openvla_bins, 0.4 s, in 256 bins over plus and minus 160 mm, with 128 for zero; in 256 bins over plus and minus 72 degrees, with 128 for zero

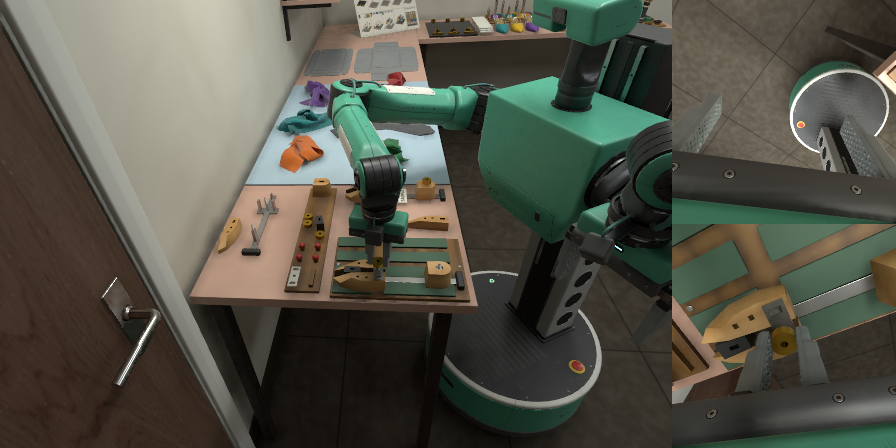R 91 75 842, 7 78 62, 95 15 -29, 22. L 354 101 526, 7 77 63, -37 -56 74, 110. Base. Camera 1492, -7 -78 -63

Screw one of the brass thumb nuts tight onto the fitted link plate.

129 132 131 128 128 128 0 128 128 128 128 128 128 255 128 128 128
